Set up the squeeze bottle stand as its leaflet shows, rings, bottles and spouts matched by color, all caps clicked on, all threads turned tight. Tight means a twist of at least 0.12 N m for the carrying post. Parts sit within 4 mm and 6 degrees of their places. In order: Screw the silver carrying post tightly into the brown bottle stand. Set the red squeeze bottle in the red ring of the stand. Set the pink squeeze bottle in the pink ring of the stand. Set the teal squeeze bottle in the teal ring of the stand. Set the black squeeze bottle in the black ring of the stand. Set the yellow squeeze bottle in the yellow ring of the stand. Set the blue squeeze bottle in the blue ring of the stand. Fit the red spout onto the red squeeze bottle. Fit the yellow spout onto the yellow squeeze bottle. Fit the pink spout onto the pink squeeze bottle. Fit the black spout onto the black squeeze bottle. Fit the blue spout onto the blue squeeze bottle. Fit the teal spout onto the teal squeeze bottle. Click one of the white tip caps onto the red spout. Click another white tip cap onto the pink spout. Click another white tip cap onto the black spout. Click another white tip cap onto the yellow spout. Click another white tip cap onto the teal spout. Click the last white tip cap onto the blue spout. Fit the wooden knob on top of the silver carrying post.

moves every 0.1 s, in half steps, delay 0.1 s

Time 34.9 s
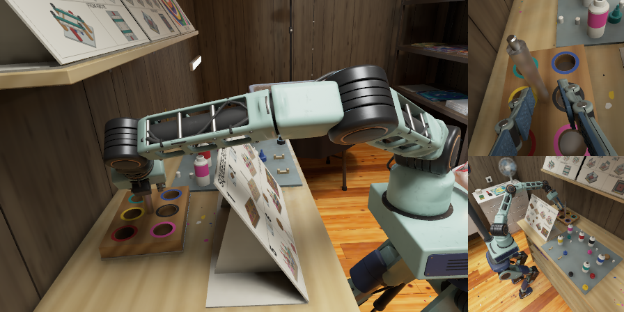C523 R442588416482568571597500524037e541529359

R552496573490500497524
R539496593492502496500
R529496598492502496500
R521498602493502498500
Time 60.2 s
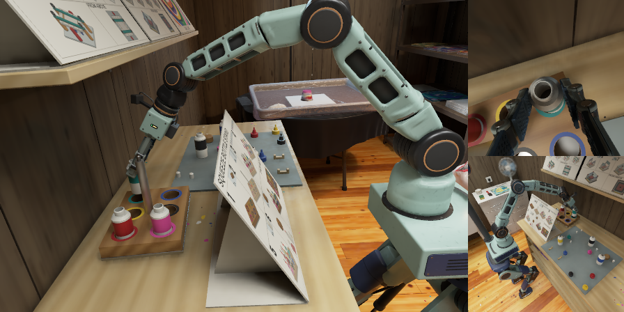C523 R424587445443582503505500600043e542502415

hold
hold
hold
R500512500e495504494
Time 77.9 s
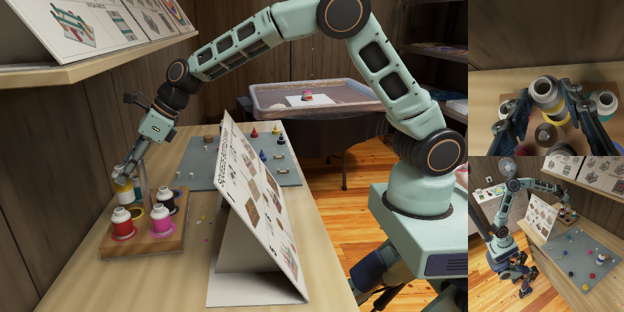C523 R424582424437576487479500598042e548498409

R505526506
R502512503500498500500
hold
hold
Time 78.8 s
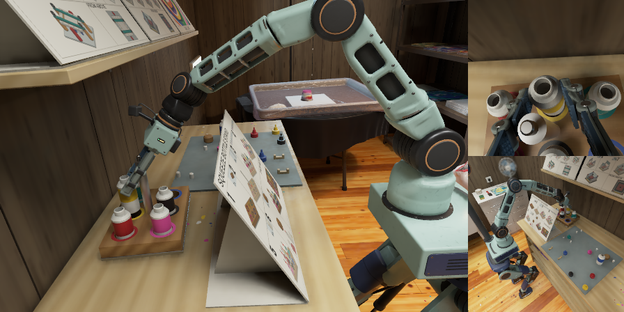C523 R426589424438577485477499597042e546499412

R500530500
R500536500
R501532502
R500520500
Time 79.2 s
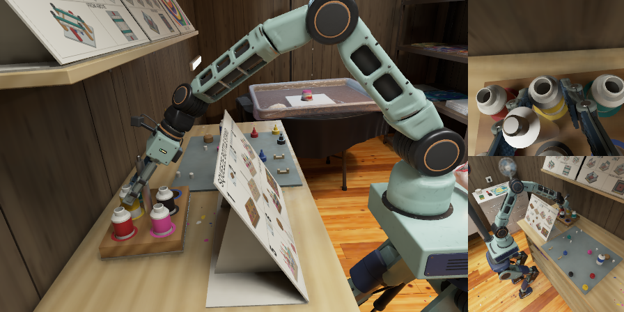C523 R426596425438577486477499597042e544501414

R502510499
hold
hold
R500502500499500498511
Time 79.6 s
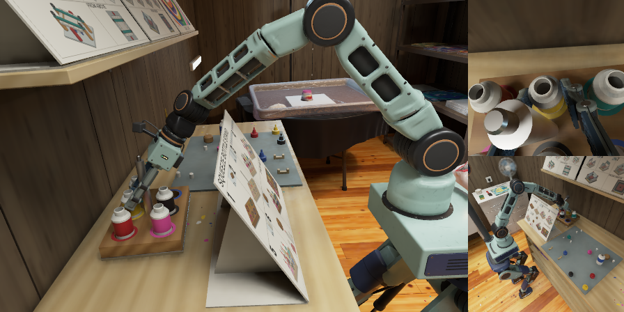C523 R426599425437577486477499597042e543502415

hold
hold
hold
R503492500
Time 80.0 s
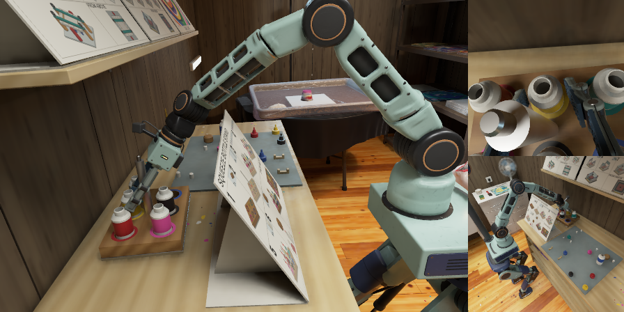C523 R426599425438577485477500597053e543502415

R507480502
R513462500e521484484
R515440496500502500500
R504420495499508498507
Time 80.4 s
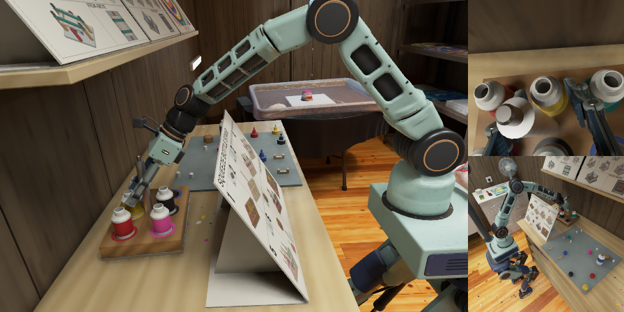C523 R427595425438577485477500597053e545500413

R487406502498518497500
R480410523495526496500
R485428556495528496500
R499454586496526495500
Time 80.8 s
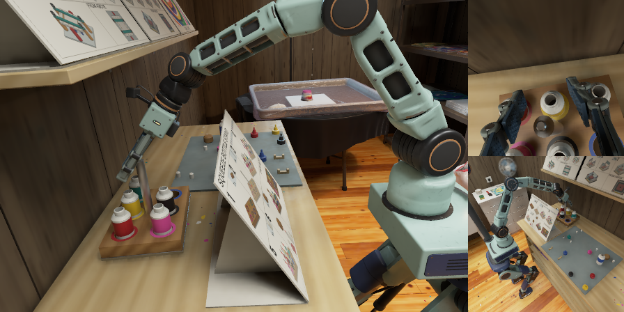C523 R426576426438578491489502599060e550497407

R515478601496524495500
R529494603496522495500
R538502604496520495500
R539506603499518496500e498502521
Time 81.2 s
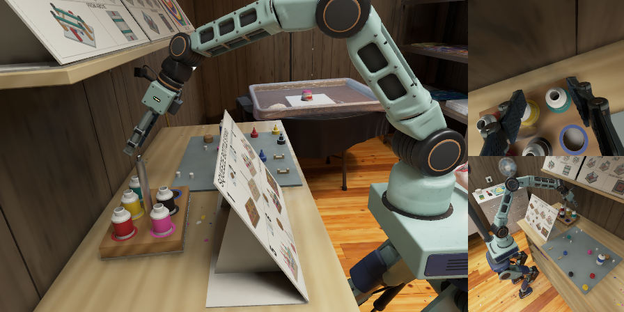C523 R429570447440580500508505600060e549497411

R541510602499518496500e494504519
R543514601500518493500
R544514599500518493500
R543514598499516496500
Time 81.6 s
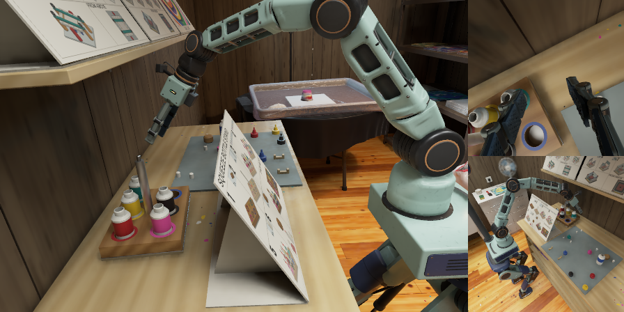C523 R438571470444583507522506597060e548498416

R544514599499518496500
R547514600501518494500
R547514597502518496500
R547514597500518497500
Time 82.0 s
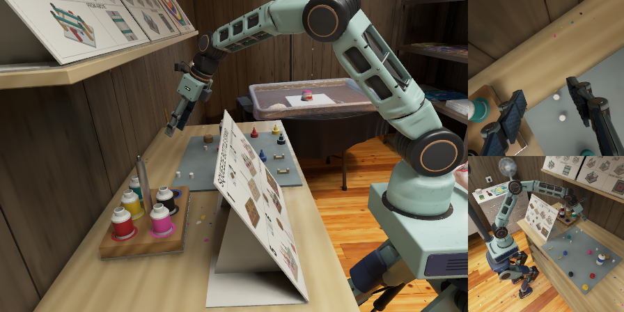C523 R448575492449585514535506594060e547500423

R546516595500518497500
R547516597502518496500e484520535
R547516597501516494500e483524538
R549516599500518497500e486526545
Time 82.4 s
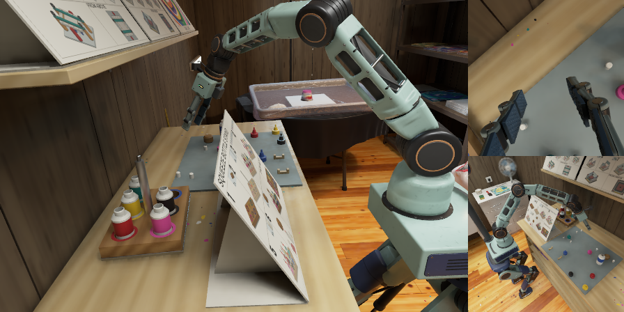C523 R458578513453586521547504588060e545503431

R550516600500518497500
R549516599502518496500
R547516597502518496500
R548516594500518497500
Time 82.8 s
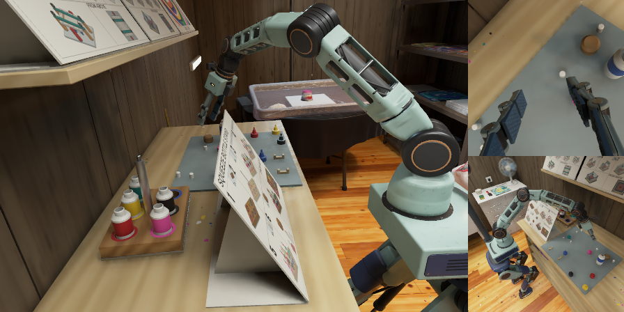C523 R467581533458587526557503582060e542509442

R547514593500516497500
R541514585500514497500
R534512569502512499500
R525508551502510499500
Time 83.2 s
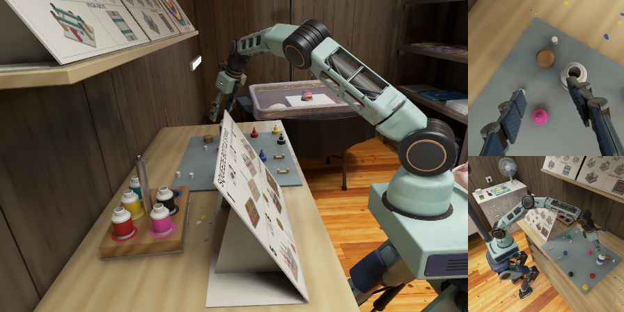C523 R479585556465588531568501573060e542518455

R518504534502508499500
R509504518
R502500506
hold
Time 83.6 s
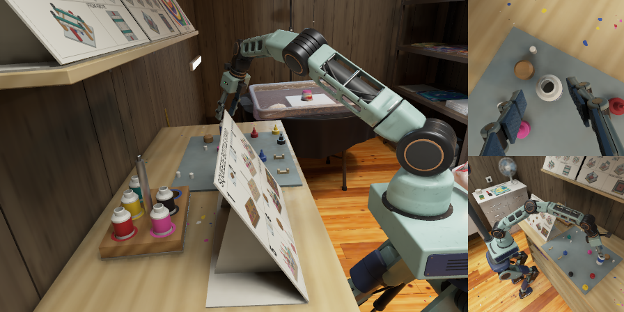C523 R483586564468589533572500569060e543522461

hold
hold
R498514504
R498530507
R494548509
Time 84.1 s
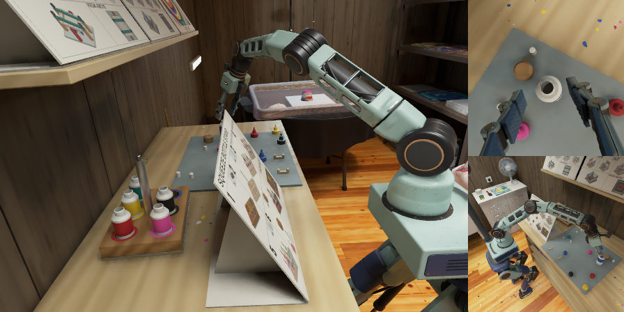C523 R483587564467588534572500569060e542522461

R493554510501502502500e484524505
R494544509
R496528505
R498512501
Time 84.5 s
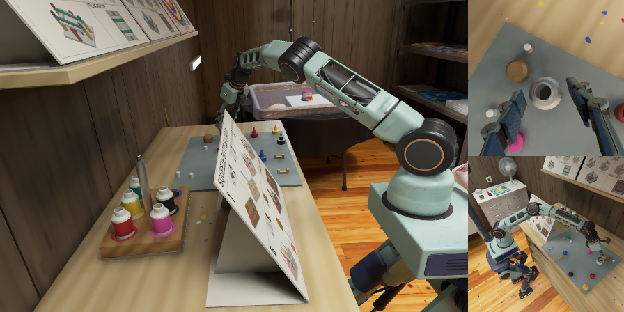C523 R482597566467588534573500569060e540527463

hold
hold
R500498500500500500480
hold
